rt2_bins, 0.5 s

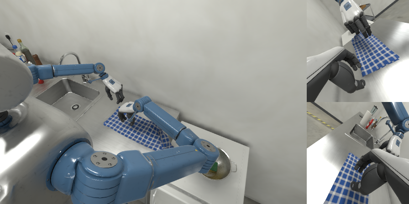R 587 29 174, 1 1 -100, 14 99 1, 47, tips 21 32 177, 34 101 178, 9 101 178, -14 57 94, -31 55 85. L 733 242 160, -1 -1 -100, 0 100 -1, 48, tips 21 -32 177, 34 -101 178, 9 -101 178, -14 -57 94, -30 -55 85. Camera -10 -437 1149, 63 29 -72, 45 -89 3

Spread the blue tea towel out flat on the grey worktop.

0 126 210 105 128 128 149 166 128 128 128 128 128 128 128 128 128 128 128 128 128 128 128 129 97 114 128 128 128 165 128 128 128 128 128 128 128 128 128 128 128 128 128 128 128
